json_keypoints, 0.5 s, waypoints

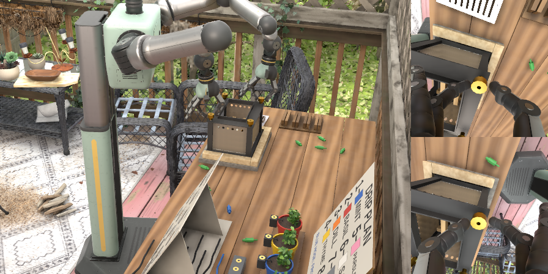R 354 -86 204, 12 10 -99, -99 -5 -13, 30, tips 0 -25 145, 23 94 136, 0 23 147, -23 95 136. L 567 88 204, -12 -10 -99, 99 -7 -11, 28, tips 0 25 145, 23 -91 139, 0 -21 146, -23 -89 140. Base. Camera 383 -1986 1113, -2 88 -47, 100 3 2
{"right": {"points": [339.3, -98.0, 322.2, 378.5, -84.4, 206.9, 329.1, -87.1, 200.6], "thumb": [0.0, -24.7, 145.0], "index": [23.0, 94.0, 136.3], "middle": [0.0, 22.9, 146.7], "ring": [-23.0, 94.6, 135.7]}, "left": {"points": [581.1, 100.2, 322.1, 590.5, 86.5, 200.8, 542.6, 89.9, 206.3], "thumb": [0.0, 24.9, 145.4], "index": [23.0, -90.8, 138.8], "middle": [0.0, -21.1, 145.6], "ring": [-23.0, -88.8, 139.6]}, "base": [0.0, 0.0, 0.000]}

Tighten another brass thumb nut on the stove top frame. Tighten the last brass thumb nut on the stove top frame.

{"right": {"points": [339.4, -97.8, 322.4, 363.9, -63.1, 207.4, 343.7, -109.1, 200.4], "thumb": [0.0, -25.4, 145.1], "index": [23.0, 99.8, 131.4], "middle": [0.0, 22.2, 146.5], "ring": [-23.0, 102.2, 129.6]}, "left": {"points": [581.8, 98.6, 321.9, 579.4, 107.5, 199.7, 553.9, 64.9, 207.4], "thumb": [0.0, 24.4, 145.3], "index": [23.0, -102.2, 129.8], "middle": [0.0, -22.9, 146.5], "ring": [-23.0, -101.9, 129.5]}, "base": [-0.1, 0.1, 0.000]}
